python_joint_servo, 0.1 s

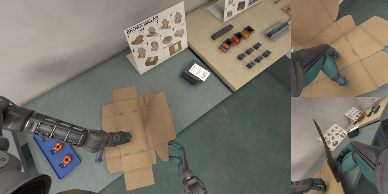R joints -29 38 -34 111 -6 10 95, 276 -43 912, 7 95 -31, 100 -7 1, 14, tips 15 32 124, 21 61 125, 4 61 125, -12 61 121. L joints 20 64 -92 123 -2 -40 47, 195 179 806, -11 13 -99, -66 73 17, 90, tips 15 6 124, 21 -99 125, 4 -99 125, -13 -100 122. Torso joints 500. Base. Head 26 69. Camera 210 25 1639, 33 16 -93, 44 -90 0
right.servo_j([-0.509, 0.671, -0.595, 1.943, -0.107, 0.181, 1.650])
right.gripper.move(0.014)
right.move_thumb(0.015, 0.032, 0.124)
right.move_index(0.021, 0.061, 0.125)
right.move_middle(0.004, 0.061, 0.125)
right.move_ring(-0.012, 0.061, 0.121)
left.servo_j([0.353, 1.111, -1.608, 2.148, -0.036, -0.696, 0.828])
left.gripper.move(0.090)
left.move_thumb(0.015, 0.006, 0.124)
left.move_index(0.021, -0.099, 0.125)
left.move_middle(0.004, -0.099, 0.125)
left.move_ring(-0.013, -0.100, 0.122)
torso.move(0.500)
base.move(0.000, 0.000, 0.000)
head.move(0.452, 1.199)

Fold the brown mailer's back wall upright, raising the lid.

right.servo_j([-0.527, 0.623, -0.508, 1.812, -0.120, 0.355, 1.725])
right.move_thumb(0.016, 0.032, 0.124)
right.move_index(0.021, 0.060, 0.125)
left.servo_j([0.371, 1.089, -1.619, 2.126, 0.014, -0.716, 0.799])
left.gripper.move(0.096)
left.move_index(0.021, -0.100, 0.125)
left.move_middle(0.003, -0.115, 0.124)
torso.move(0.499)
